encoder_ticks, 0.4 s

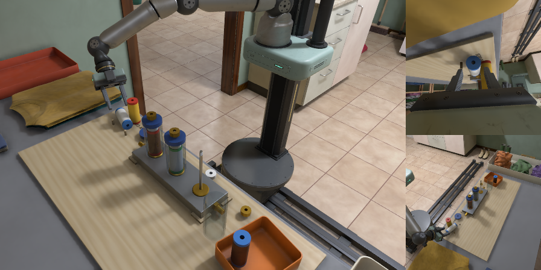R joints 28 80 9 38 40 76 65, 732 -147 59, 20 72 -67, -96 27 0, 48. Torso joints 579. Base. Camera 1177 746 688, -54 -56 -63, -72 69 1
2367,2954,2145,2484,2502,2918,2790,48,579,0,0,2048

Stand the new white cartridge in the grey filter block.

2356,2982,2148,2477,2505,2894,2781,48,580,0,0,2048
